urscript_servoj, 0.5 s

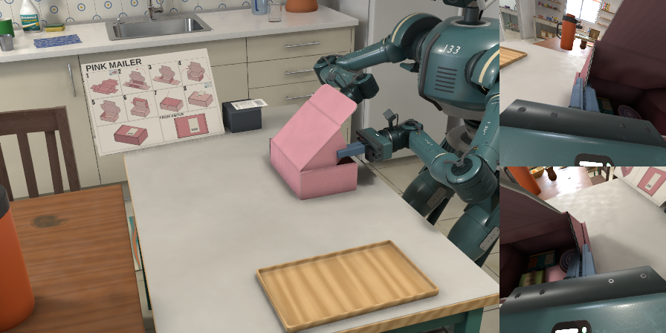R joints 60 42 -82 138 3 -95 85, 452 -120 909, 89 2 -46, 1 -100 -2, 2. L joints 56 36 -97 132 -33 -100 93, 446 101 913, 100 3 -8, 3 -100 3, 2. Torso joints 318. Base. Camera 1000 1309 1515, -22 -87 -43, -96 27 -4
servoj([1.0430, 0.7361, -1.4299, 2.4043, 0.0484, -1.6530, 1.4818]) # right
rq_move(250) # right
servoj([0.9765, 0.6228, -1.6859, 2.3092, -0.5812, -1.7459, 1.6158]) # left
rq_move(250) # left
set_torso([0.318])
set_base([0.000, 0.000, 0.0000])

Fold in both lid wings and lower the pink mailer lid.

servoj([1.0438, 0.7337, -1.4288, 2.4009, 0.0498, -1.6521, 1.4809]) # right
rq_move(213) # right
servoj([0.9765, 0.6284, -1.6821, 2.3094, -0.5546, -1.7294, 1.6171]) # left
rq_move(255) # left
